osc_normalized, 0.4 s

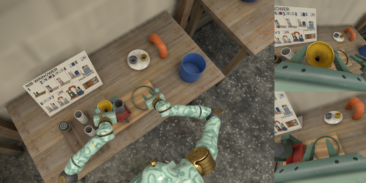R 553 -278 180, 77 -2 -64, -5 -100 -2, 37. L 590 -16 308, 71 -34 -62, -43 -90 0, 83. Base. Camera 222 32 1495, 27 -19 -94, -58 -82 0

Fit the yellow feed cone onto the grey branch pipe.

[0.000, 0.000, 0.000, 0.000, 0.000, 0.000, 0.32, 0.001, 0.003, 0.056, -0.001, -0.012, 0.002, -0.24, 0.000, 0.000, 0.000]
